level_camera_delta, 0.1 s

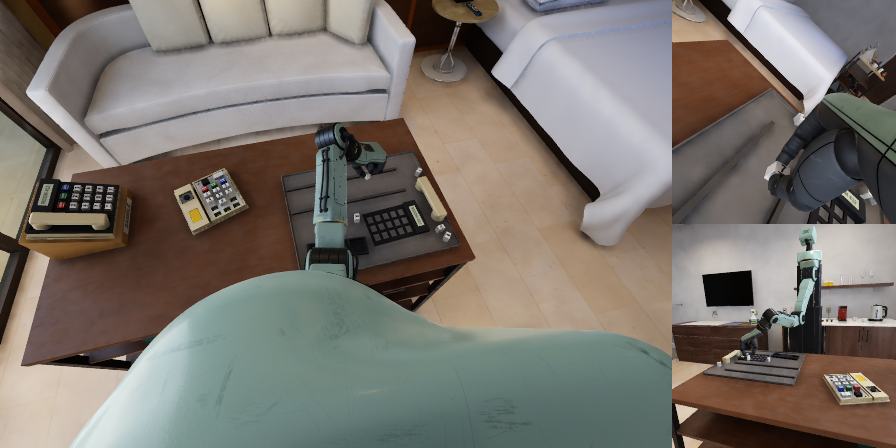R 105 756 630, 6 100 2, 89 -6 45, 2, tips 20 41 148, 21 71 149, 8 53 78, -13 50 69. Base. Head -20 60. Camera 1646, 0 87 49, 100 0 0

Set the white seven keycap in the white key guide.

R445488489499481497498t501510497i502491497m500500499r500501499
